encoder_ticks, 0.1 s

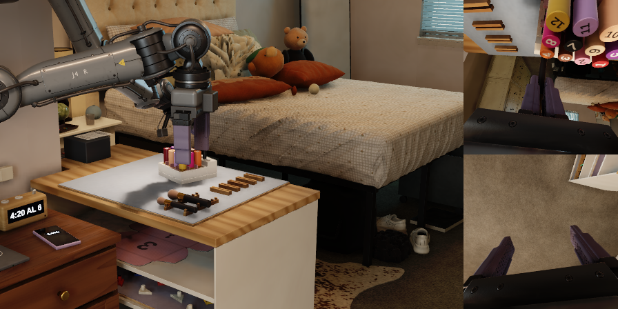R joints 24 -9 -33 83 18 -109 17, 500 7 1118, 0 0 -100, 0 100 0, 94. L joints 20 9 99 65 -16 -40 -38, 253 785 946, 42 57 -71, -81 59 0, 11. Torso joints 771. Base. Camera 928 -1193 1460, -27 93 -27, 96 28 0
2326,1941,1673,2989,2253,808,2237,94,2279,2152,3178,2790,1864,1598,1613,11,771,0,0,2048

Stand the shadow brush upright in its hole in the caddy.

2326,1941,1673,2988,2253,808,2237,94,2279,2157,3176,2782,1867,1601,1612,7,771,0,0,2048
